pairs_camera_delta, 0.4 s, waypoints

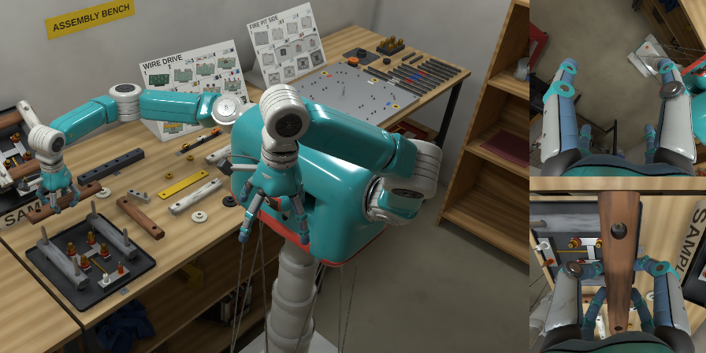R -570 75 1573, -6 78 62, -3 -62 78, 47, tips 0 -29 122, 32 0 123, 0 32 122, -29 0 122. L 15 71 989, -7 79 61, -72 -46 51, 126, tips 0 73 123, 73 0 123, 0 -73 123, -73 0 123. Base. Camera 1240, 6 -79 -62

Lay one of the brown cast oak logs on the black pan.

R: position x=-2 y=+32 z=+26 rotation rx=+0.2 ry=+0.3 rz=-0.4 grip=-14 thumb thumb_x=+0 thumb_y=+21 thumb_z=-9 index index_x=-32 index_y=+1 index_z=-15 middle middle_x=+3 middle_y=-31 middle_z=-15 ring ring_x=+29 ring_y=+1 ring_z=-15 | L: position x=+0 y=+0 z=+0 | base forward=+0 left=+0 turn_left=+0.0
